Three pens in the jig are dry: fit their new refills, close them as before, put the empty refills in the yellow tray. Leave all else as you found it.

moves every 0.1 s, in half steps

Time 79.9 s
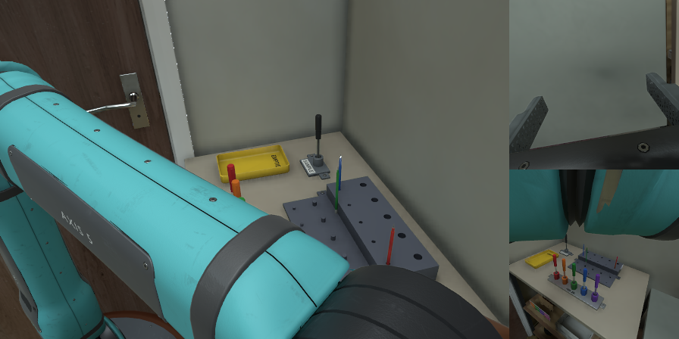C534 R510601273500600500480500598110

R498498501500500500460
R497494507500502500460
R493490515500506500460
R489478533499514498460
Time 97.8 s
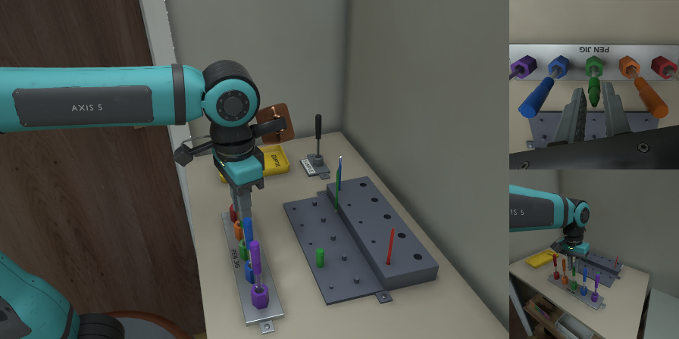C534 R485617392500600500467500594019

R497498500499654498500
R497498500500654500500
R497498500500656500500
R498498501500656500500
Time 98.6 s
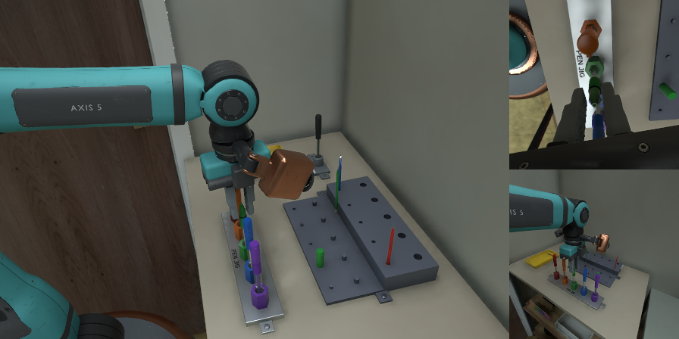C534 R485617392500600500597500524019

R499498498500654500500
R497498500500654500500
R497498500500656500500
R498498501500652500500
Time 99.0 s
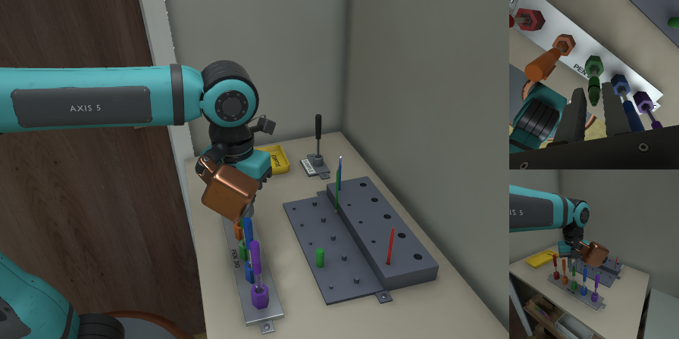C534 R485617392500600500583500445019

R498498501498630501500
R498498501498600501500
R499498498501560502500
hold
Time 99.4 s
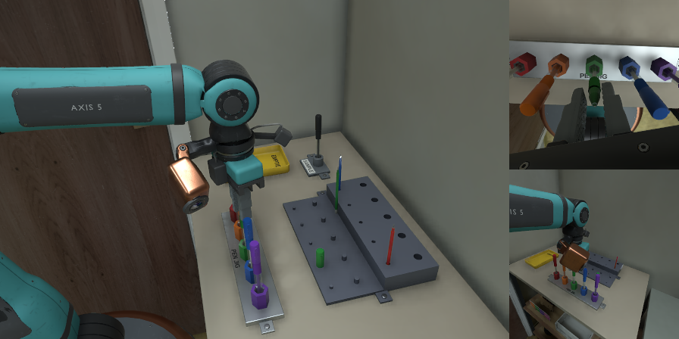C534 R485617392500600500544500410019

hold
R497498500500504500490
hold
hold
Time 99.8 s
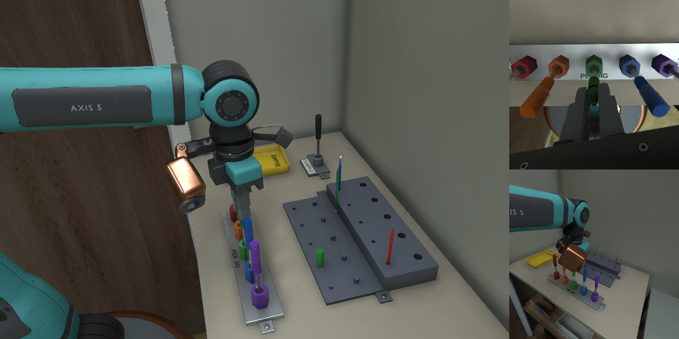C534 R485617392500600500541500409011

hold
hold
hold
R497498500500470500500
R497498500500438500500
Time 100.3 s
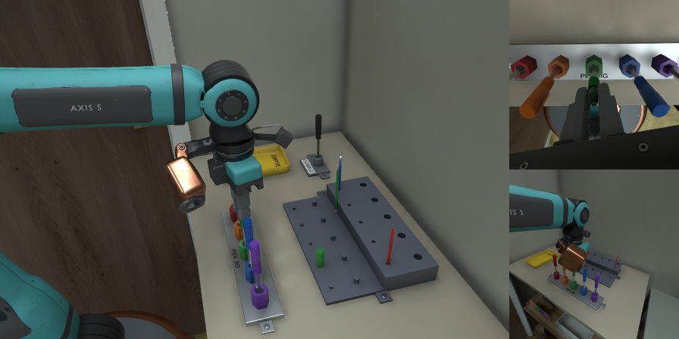C534 R485617392500600500541500409011

R497498500500400500500
R497498500500374500500
R497498500500356500500
R497498500500348500500
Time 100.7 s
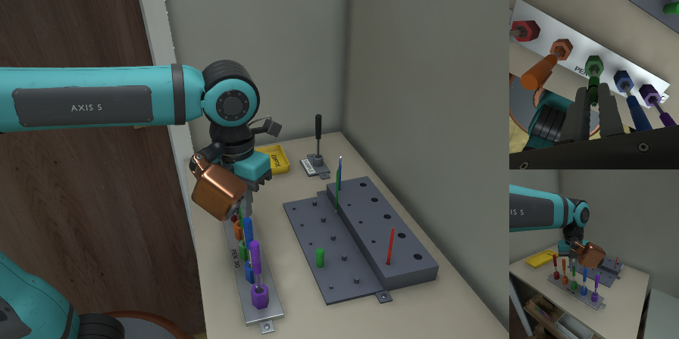C534 R485617392500600500586500449011

R497498500500346500500
R497498500500346500500
R497498500500346500500
R497498500500344500500
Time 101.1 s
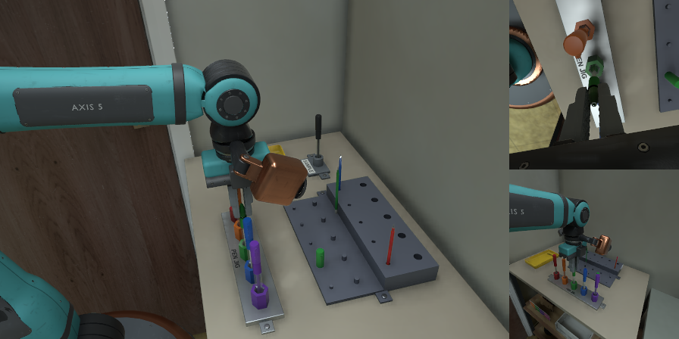C534 R485617392499600500596501529011

R497498500502344499500
R497498500502344499500
R497498500502346499500
R497498500500346500500
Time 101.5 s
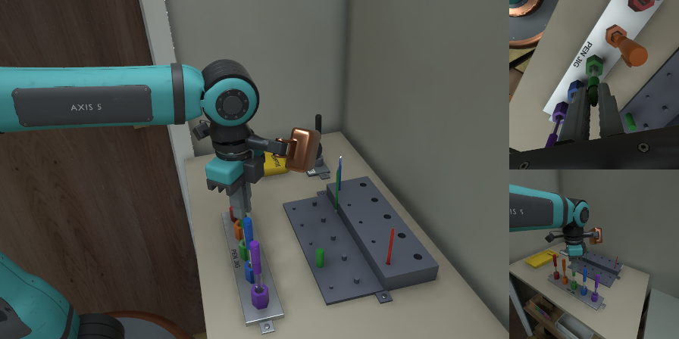C534 R485617392500600500543500590011

R497498500500346500500
R497498500500344500500
R497498500500344500500
R497498500500344500500
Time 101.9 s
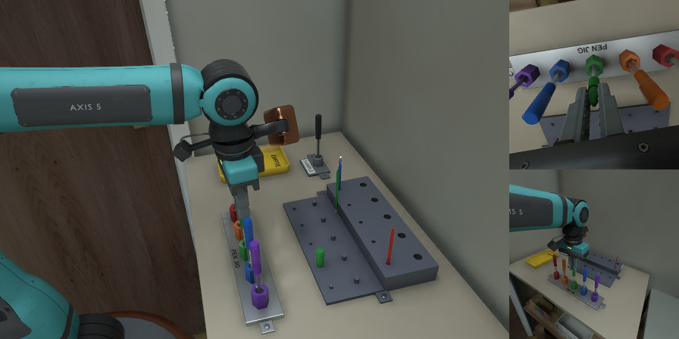C534 R485617392501600500462501593011

R497498500501346502500
R497498500501346502500
R497498500500346503500
R497498500500344500500
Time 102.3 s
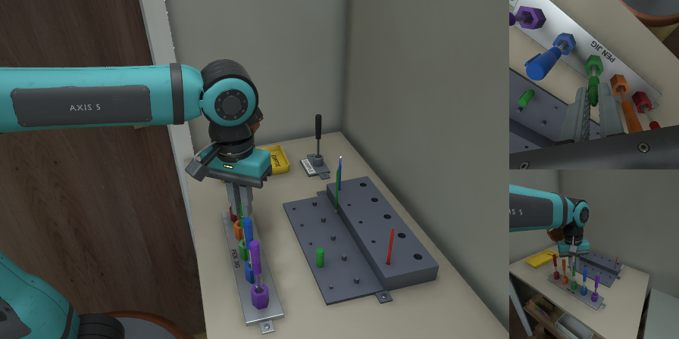C534 R485617392500600500406500535011

R497498500500344500500
R497498500500344500500
R497498500498346501500
R499498498498346501500
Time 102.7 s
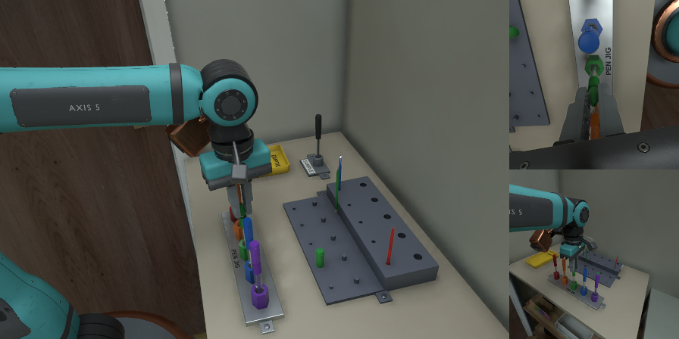C534 R485617392501600501411501454011

R499498498498346501500
R499498498500350500500
R497498500500372500500
R497498500500400500508
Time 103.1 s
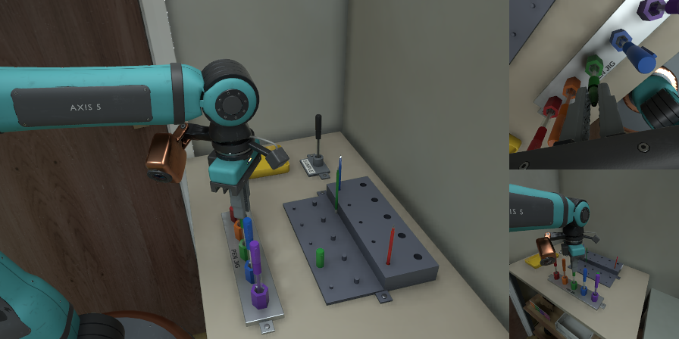C534 R485617392500600501471501404011

R497498500500438500500
hold
hold
hold
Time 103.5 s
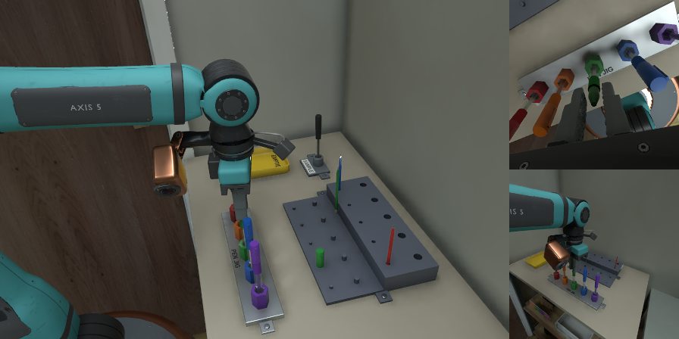C534 R485617392500600501498501400019

hold
hold
R499498498499528498500
R499498498499560498500
R497498500500600500500
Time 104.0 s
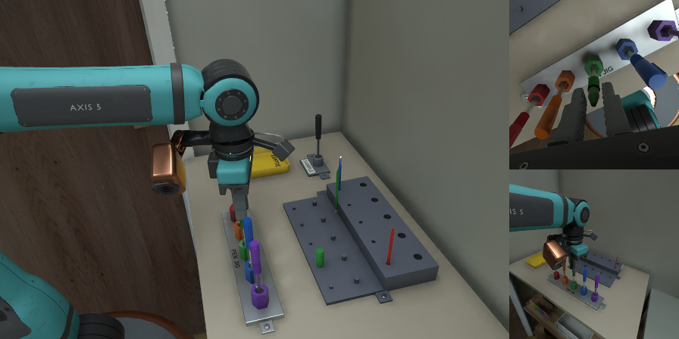C534 R485617392500600500488500401019

R498498501500626500500
R498498501500644500500
R498498501500652500500
R497498500500654500500
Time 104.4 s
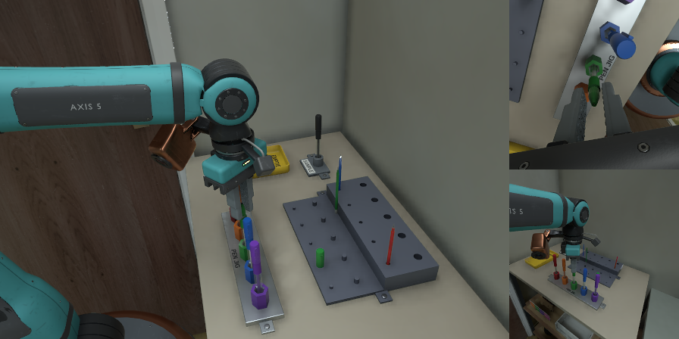C534 R485617392500600500426500433019

R497498500502654499500
R499498498502654499500
R499498498502656499500
R499498498500656500500
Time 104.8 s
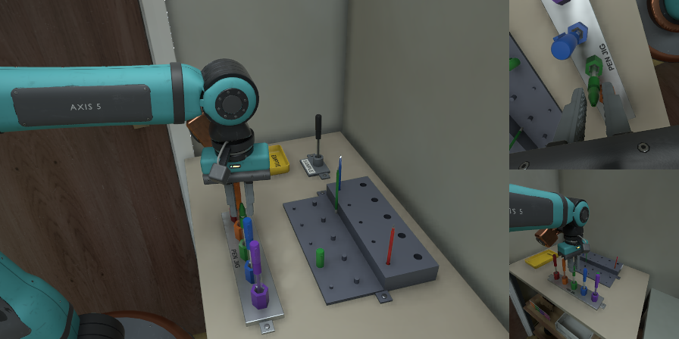C534 R485617392500600500400500509019

R497498500500656500500
R497498500500654500500
R497498500500654497500
R497498500500654497500
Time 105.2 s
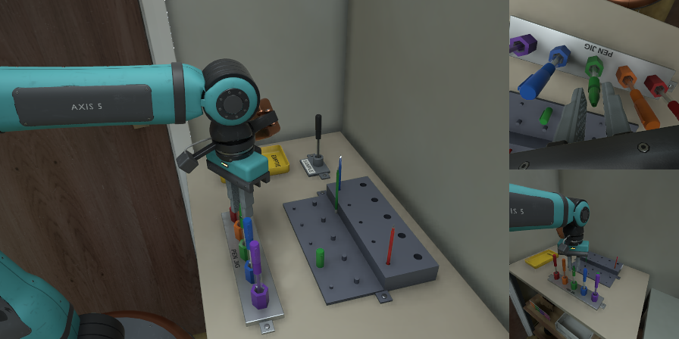C534 R485617392500600500440500580019

R497498500499654498500
R497498500500654500500
R498498501500656500500
R498498501500656500500
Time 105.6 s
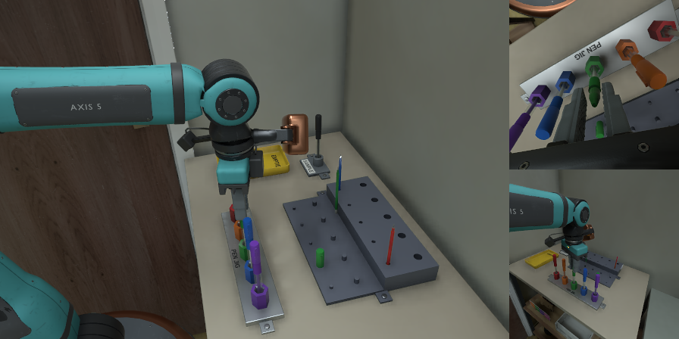C534 R485617392500600500518500598019

R498498501499656498500
R497498500499654498500
R497498500499654498500
R497498500500654500500
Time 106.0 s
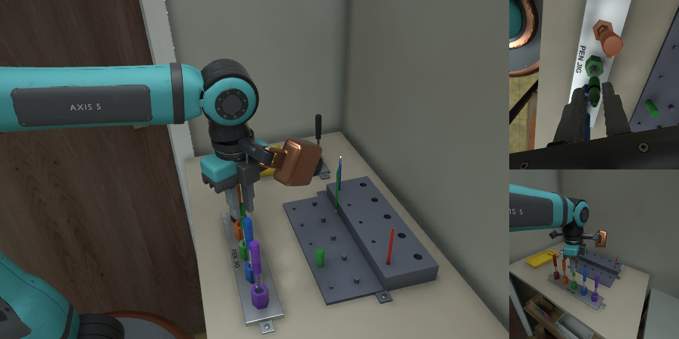C534 R485617392500600500585500553019

R499498498500654500500
R499498498500656500500
R499498498498656501500
R498498501500656500500
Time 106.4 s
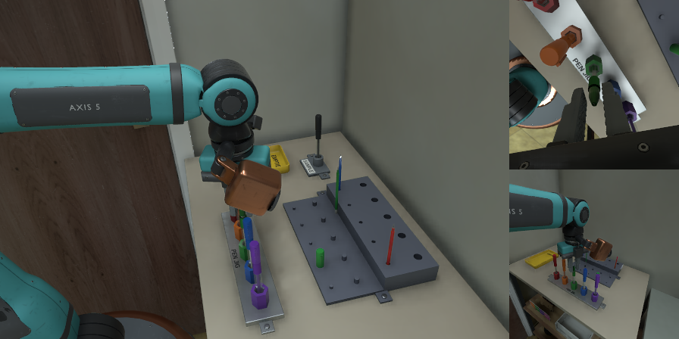C534 R485617392500600500599500483019

R498498501501650502500
R498498501501628502500
R497498500501598502500
R499498498500562500500
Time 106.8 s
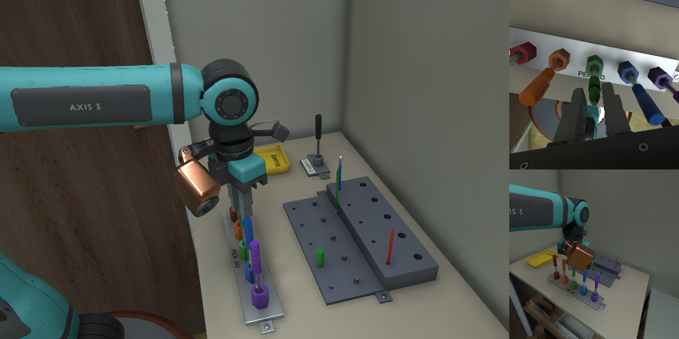C534 R485617392500600500553500415019

hold
hold
R497498500500502500490
hold
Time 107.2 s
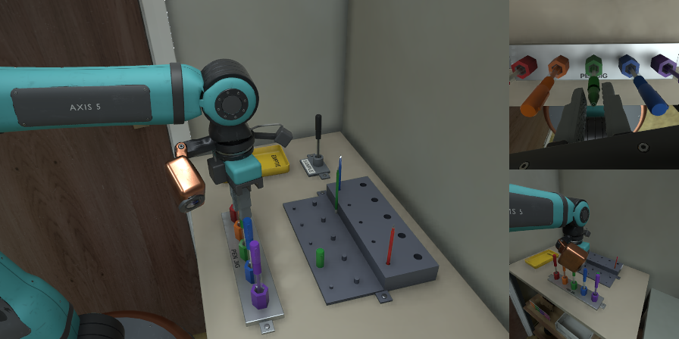C534 R485617392500600500541500409017

hold
hold
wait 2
R497498500500472500500
R497498500500440500500
